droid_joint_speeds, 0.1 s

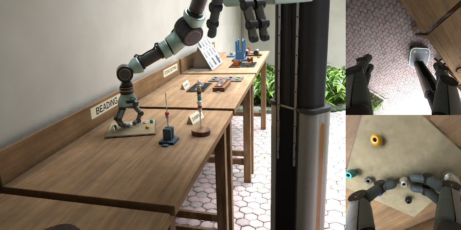R joints -5 37 65 42 -65 -28, 337 -530 12, 0 0 -100, 98 20 0, 25, tips 0 -21 129, 12 20 130, -12 20 130. L joints -18 137 122 123 -51 118, 412 361 448, 0 0 -100, 0 -100 0, 126, tips 0 75 145, 12 -74 147, -12 -74 147. Torso joints 926. Base. Camera 819 946 501, -41 -87 -28, -90 44 -7

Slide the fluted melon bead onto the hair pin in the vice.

[0.02, -0.02, -0.05, -0.01, 0.03, -0.03, 0.81, 0.000, 0.000, 0.000, 0.000, 0.000, 0.000, 0.000, 0.000, 0.000, 0.00, 0.00, 0.00, 0.00, 0.00, 0.00, 0.00, 0.000, 0.000, 0.000, 0.000, 0.000, 0.000, 0.000, 0.000, 0.000, 0.000, 0.000, 0.000, 0.00]
